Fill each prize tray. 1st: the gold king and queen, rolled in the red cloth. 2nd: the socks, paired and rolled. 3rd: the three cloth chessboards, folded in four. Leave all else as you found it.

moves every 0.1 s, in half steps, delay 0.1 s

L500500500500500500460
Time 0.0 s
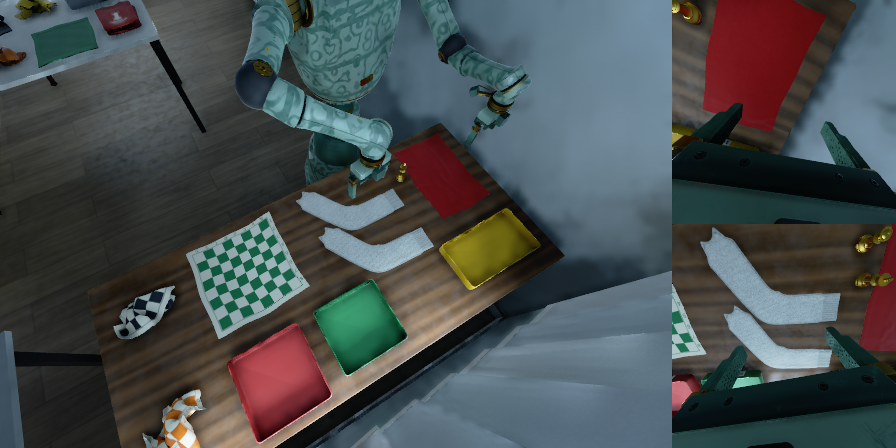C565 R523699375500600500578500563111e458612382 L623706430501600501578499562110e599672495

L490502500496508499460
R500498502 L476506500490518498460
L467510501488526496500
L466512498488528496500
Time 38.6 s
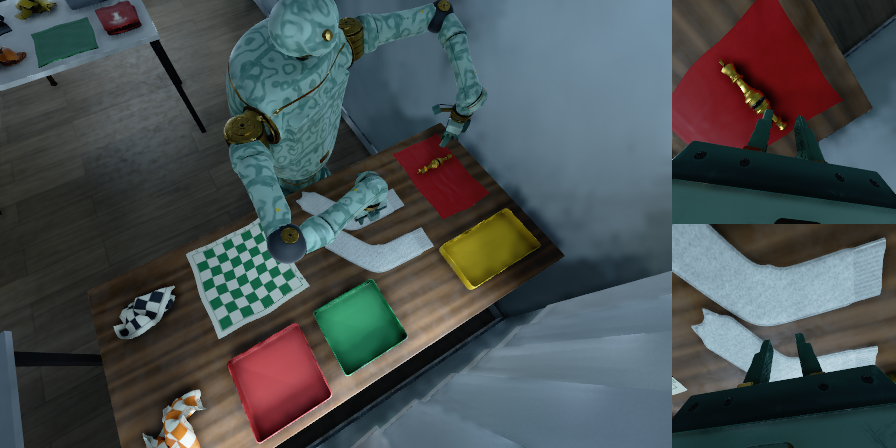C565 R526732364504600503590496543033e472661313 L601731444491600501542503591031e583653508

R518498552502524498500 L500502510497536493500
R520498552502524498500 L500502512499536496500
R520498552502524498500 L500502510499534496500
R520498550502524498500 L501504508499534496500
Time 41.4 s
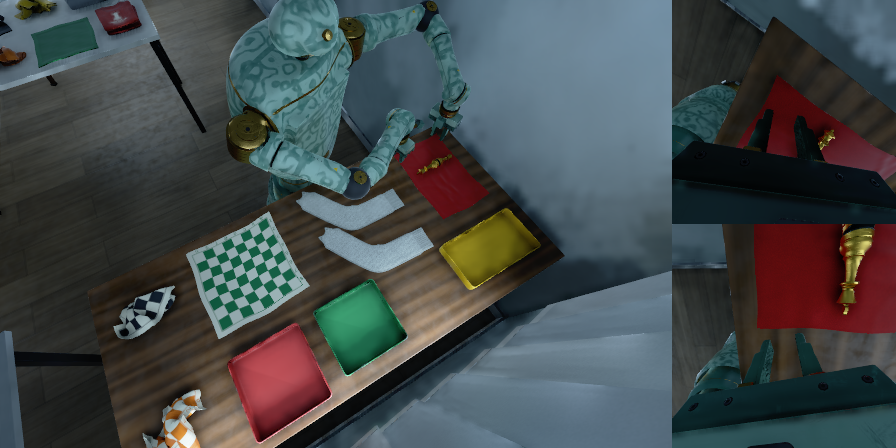C565 R560742436515598510564497423033e512685371 L600742461500600500571500429031e575663524

R526516539504524499500e506500548 L498514514500534500500e495498507
R524514537504522499500e503502545 L498514514500532500500
R512508522504512499500 L499506508500520500500
R503502509502504498500 L497502504500508500500
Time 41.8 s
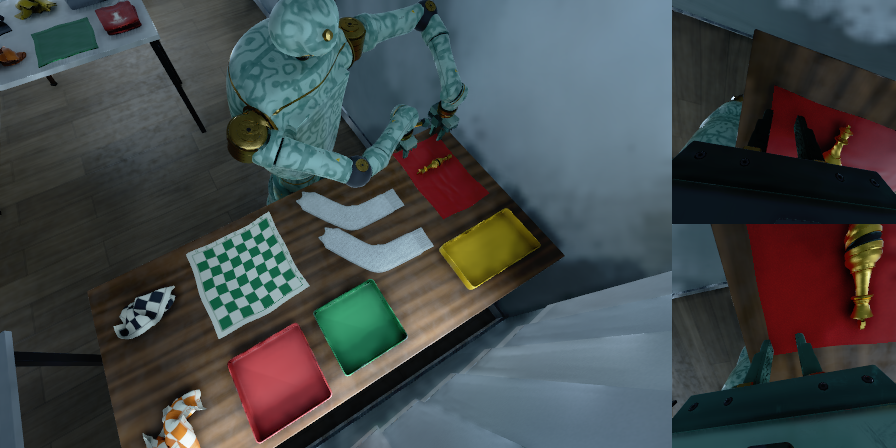C565 R566745444517598510551500414033e513685380 L600745464500600500551500414031e575663526

hold
hold
R502508500 L500508498
R502516498e490524509 L503516496
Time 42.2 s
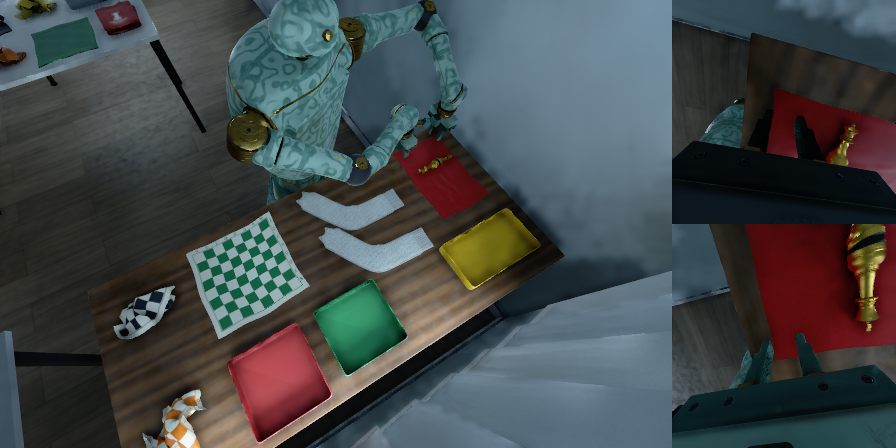C565 R566745444518598510550500413033e513686380 L600746464500600500550500413031e575663525

R502520498e484536511 L503520494
R500520498e484536511 L503520496
Re491522507
L500502500
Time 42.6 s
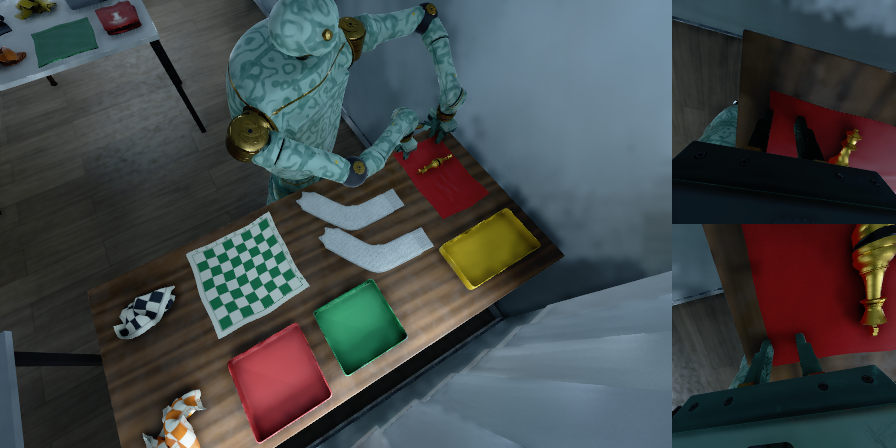C565 R567749444518598511550500414033e510692382 L601750463499600500550500413031e576665523

hold
hold
L500502500
L500504500
hold
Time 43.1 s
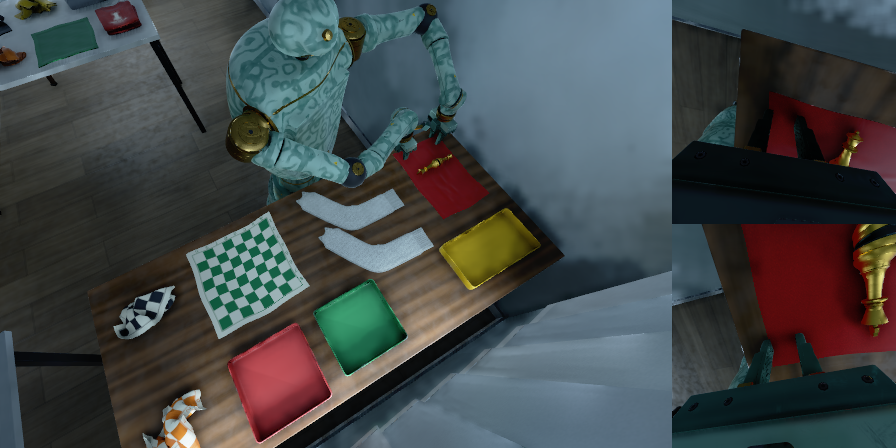C565 R567749444518598511550500414033e510692382 L601750463500600500550500413031e576665523

hold
hold
L500502500
L500506500
hold
R500504500
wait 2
R500504500500500500495 L498504500498500500495
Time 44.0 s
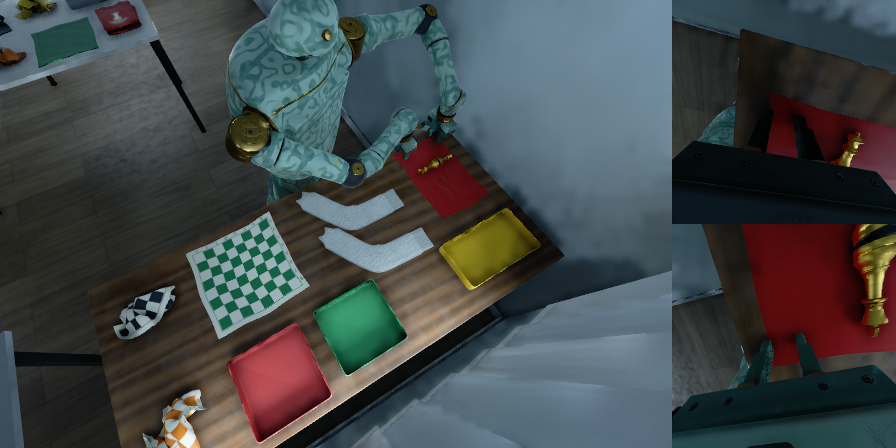C565 R567749444518598511550500414033e510692382 L601751463500600500550501413031e576665523

hold
R500504498500500500495 L500504500500500500495
hold
R500504498500500500495 L500504500500500500495
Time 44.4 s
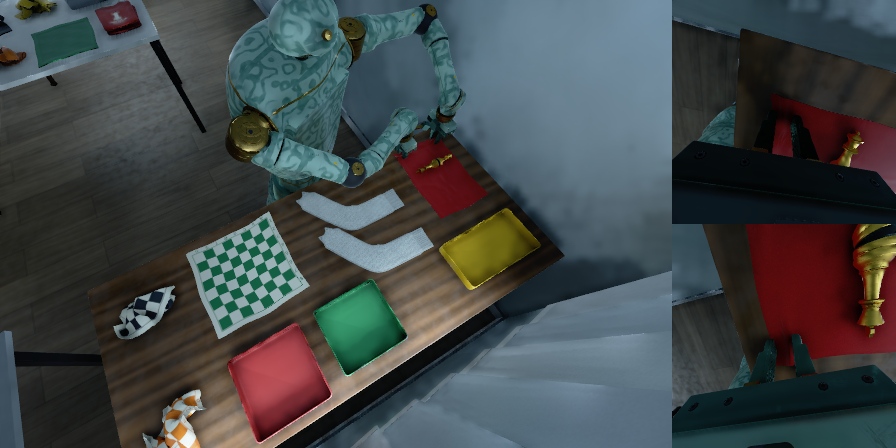C565 R567749444518598511550500414023e510692382 L601751463500600500550500413021e576665523

hold
R500504500498500500495 L500504500498500500495
hold
R500504500500500502496 L500504500500500500497
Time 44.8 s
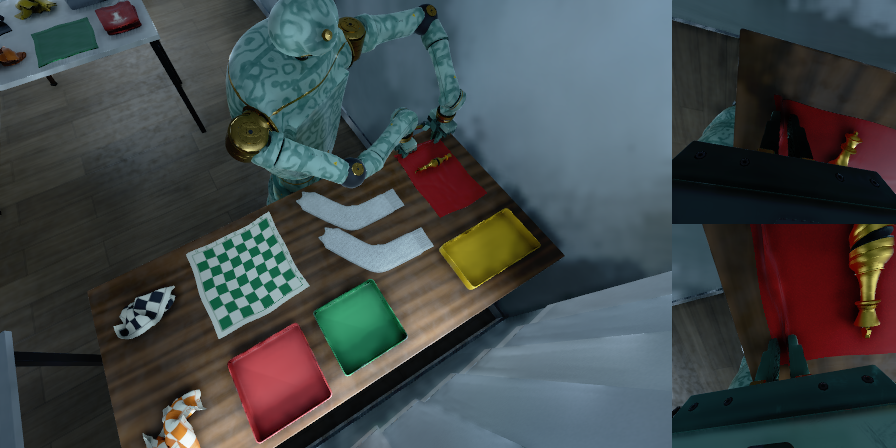C565 R567749444519598510550499414014e510692382 L601751463500600500550500413012e576665523

hold
R498504498500500500497 L500504500500500500497
hold
R500504500500500500497 L500504502500500500497
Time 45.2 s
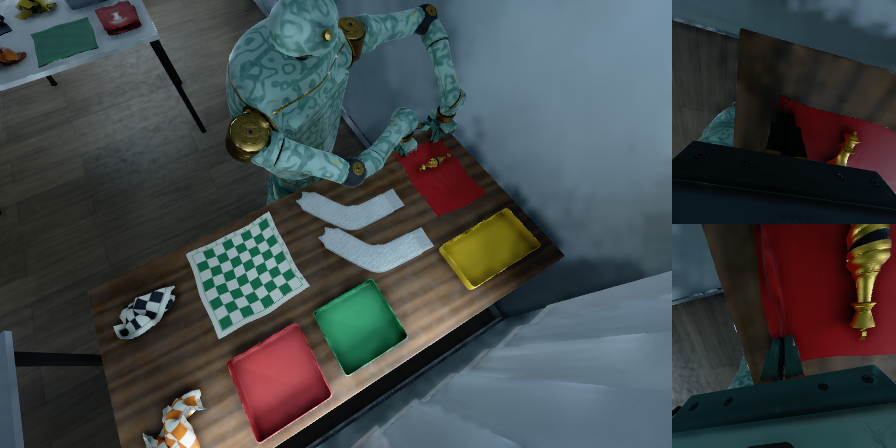C565 R567749444518598510550500414005e510692382 L601751463500600500550500413002e576665523

hold
hold
L500504500500498500505
R500504498
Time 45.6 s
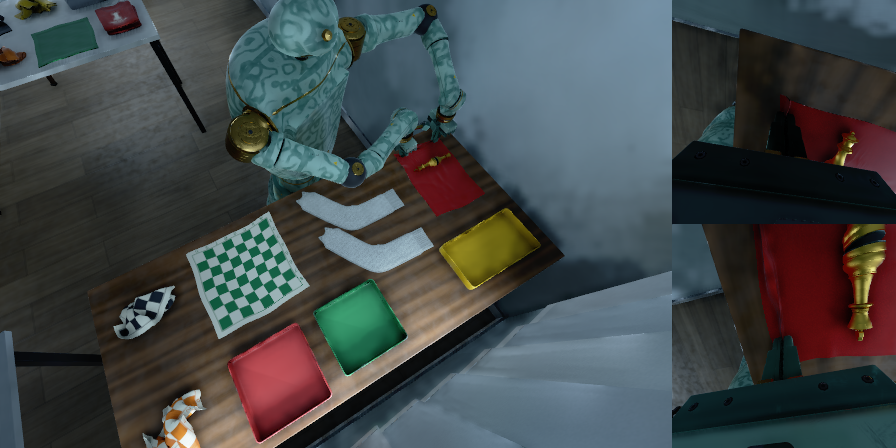C565 R567749444518598511550500414002e510692382 L601751463500600500550500413002e576665523

R503504496500500500505 L501504496500500500500
R503504494e505492497 L503504494
R503504492e505488495 L503504494
R503504492e505490495 L503504494
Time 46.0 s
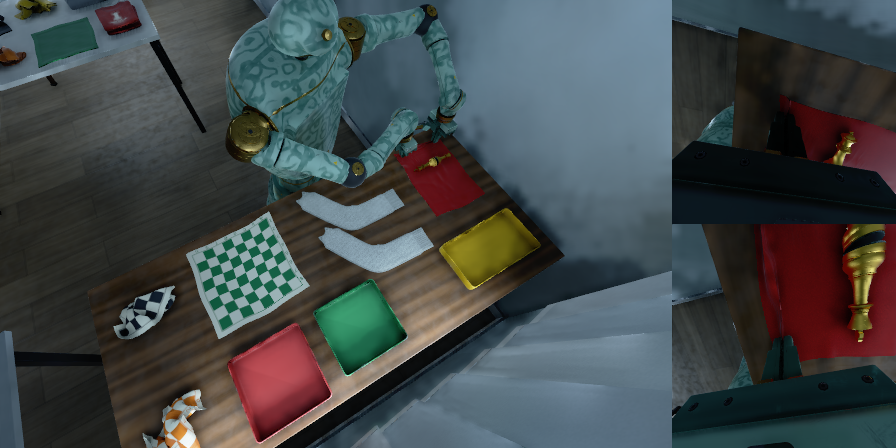C565 R567749444518598511551500414003e511691382 L601751462500600500550500413002e576665523

R503504492e505492497 L503504494
R503504492e505492497
R503504494e502496498 L502504498
hold
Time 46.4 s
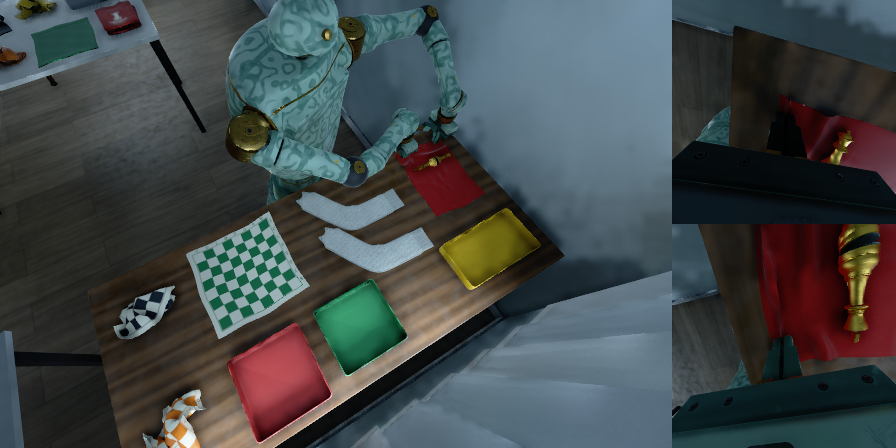C565 R567749443518598511551500414003e512689381 L601751461500600500550500413002e577665522

hold
hold
R503484494495502495500 L503484496489500494500
R504464490489502490500e516460489 L505462493480500488500
R504452490488500488500 L503450492476500486500
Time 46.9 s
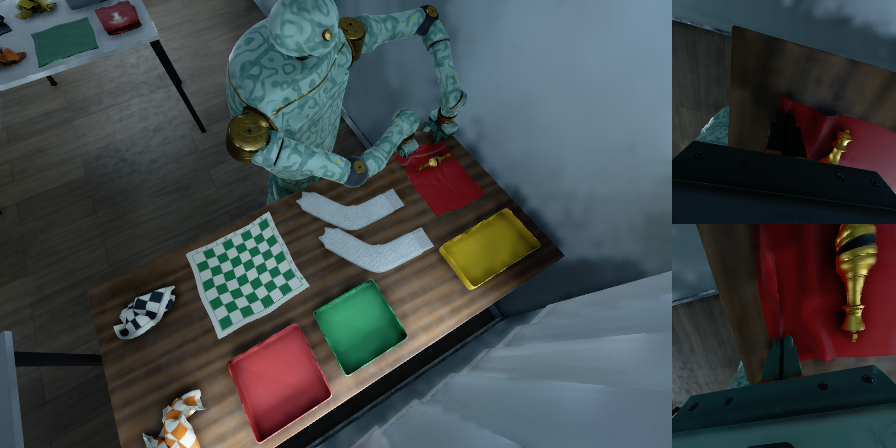C565 R568748442520598509550498413003e512688380 L602750461501600497550497413002e576665523

R504454490489498490500 L503452492480500488500
R509458485 L509456485489500494500
R514460478 L512460478
R515464472 L515464472502500500500
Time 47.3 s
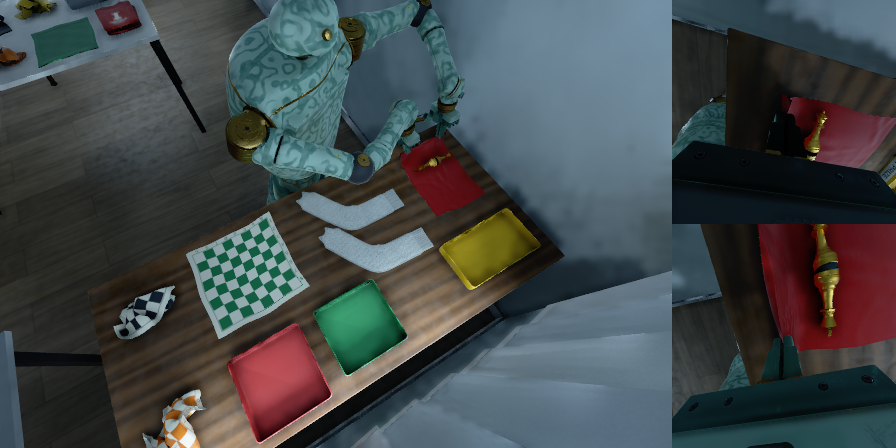C565 R570737439526596503550489414003e515678376 L604739458509598483549481415002e572662530

R515468472504500501500 L515470470508500503500
R517474470508500503500 L517474468513500508500
R520478467511500506500 L520480465518500511500
R520486465513502508500 L520486465522500512500
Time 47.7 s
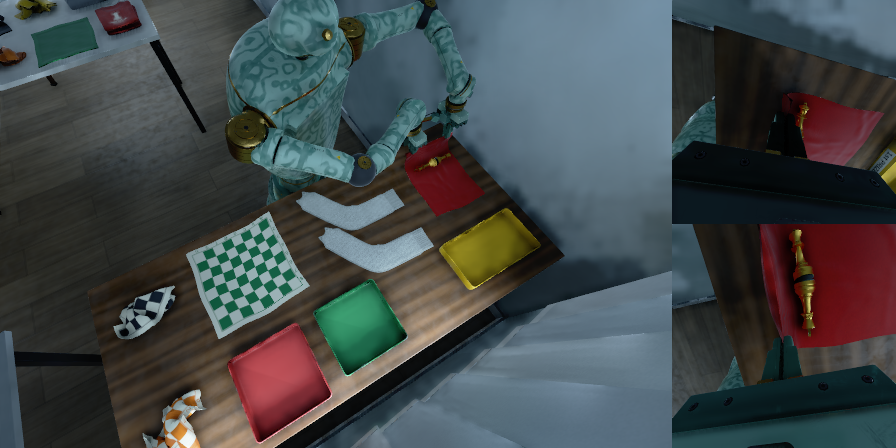C565 R573731433524597506550493414003e515676371 L607732452505599490550489414002e578660519

R520492465513500508500 L518492465522500512500
R520500463511500506500 L518500465520500512500
R518508463511500506500 L520508465520500512500
R518514465513500506500 L520514467522500512500
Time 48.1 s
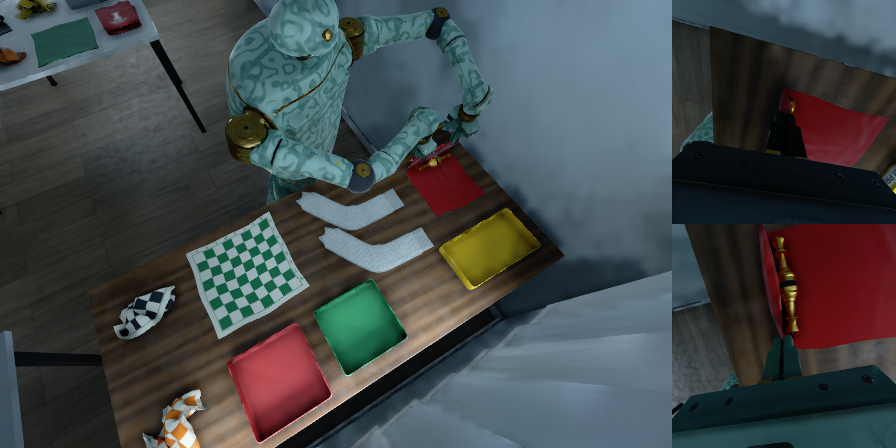C565 R578730425519597515550504414003e514677366 L612732444496600506550508414002e584659501

R517520468513500506500 L516518468520500512500
R515526472511502506500 L515524472519500509500
R512532476509500506500 L514532476519500509500
R509538483509500506500 L509538483517500509500
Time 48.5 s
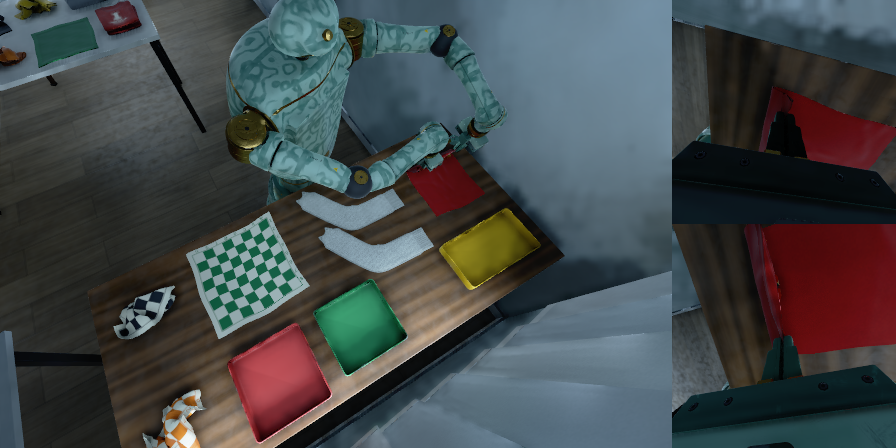C565 R581735418514596524549514414003e513680365 L616737437487597522549525416002e586663482

R506542491509500506500 L504540490515500507500
R501544496508500503500 L500544498511500506500e491526448
R498542502 L498542502510500504500
R498526502502500500500 L500526502506500501500
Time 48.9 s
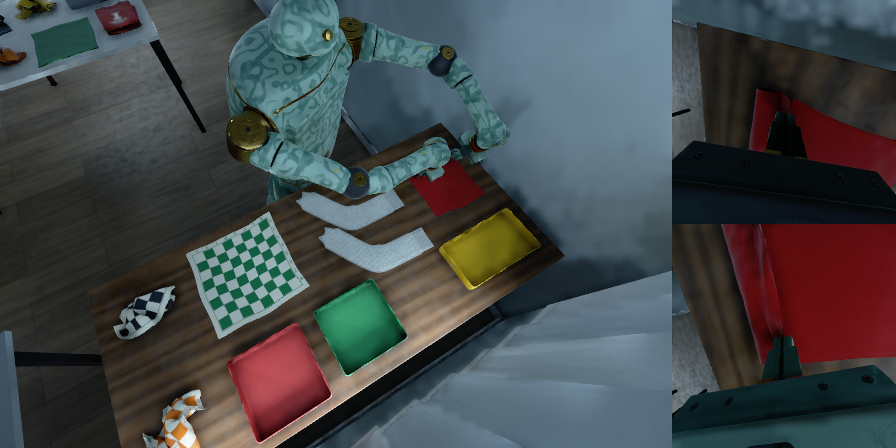C565 R583744416510595530549521416003e512685368 L616746435481593531547537420002e584669470

hold
hold
hold
hold
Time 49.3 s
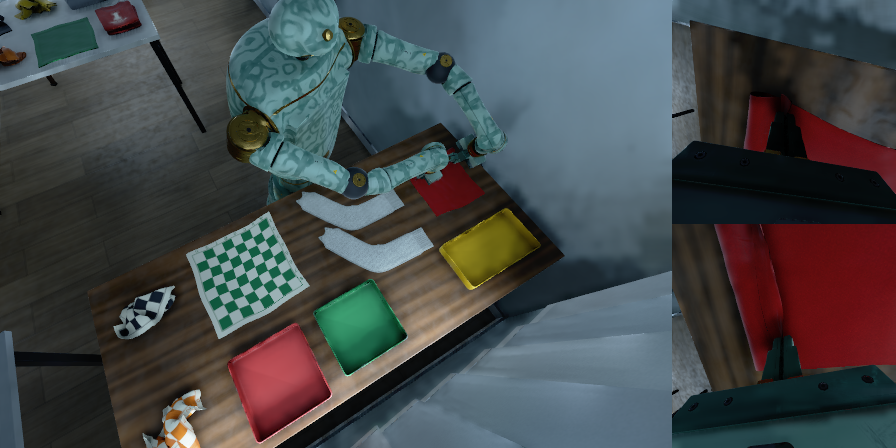C565 R583746417510595531549522416003e512686369 L616748436481592533547538420002e584670469

hold
R498500500500500500514 L498498500500500500514
hold
hold
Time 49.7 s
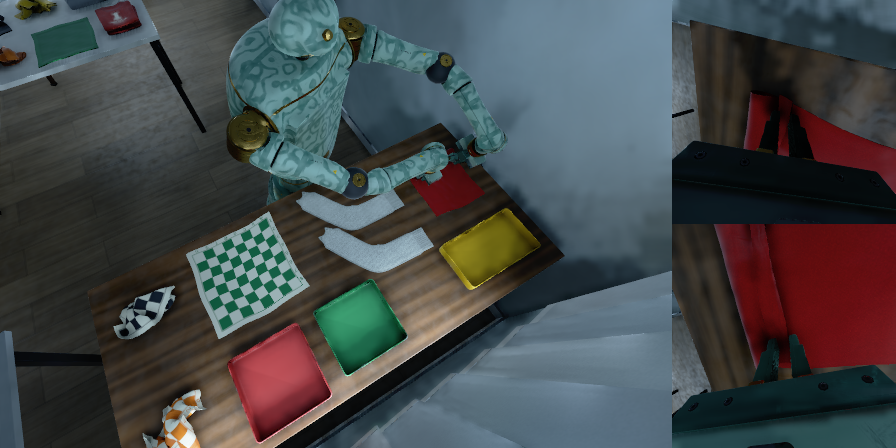C565 R583746416510595531549522416017e512686369 L616748436481592533547538420016e584670469

R500498502
hold
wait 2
R504486488 L506492489
R508474479498500500500 L512484480
